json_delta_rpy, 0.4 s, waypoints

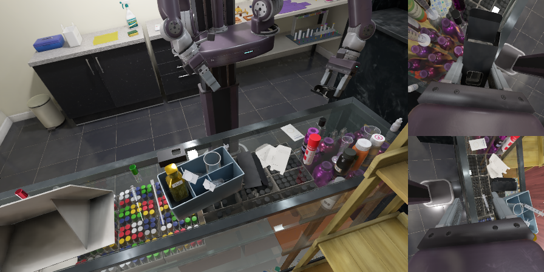R 364 -154 242, 26 44 -86, 95 1 30, 68. L 431 295 129, 21 -43 -88, -94 -32 -7, 55. Base. Camera 1047 -313 682, -70 10 -70, 25 96 -11

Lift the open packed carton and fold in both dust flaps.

{"right": {"position": {"x": -6.9, "y": 40.0, "z": 24.5}, "rotation": {"roll": 2.6, "pitch": -3.4, "yaw": 1.0}}, "left": {"position": {"x": -25.5, "y": -106.3, "z": 15.4}, "rotation": {"roll": -6.5, "pitch": -16.0, "yaw": -14.0}, "grip": 0.55}}
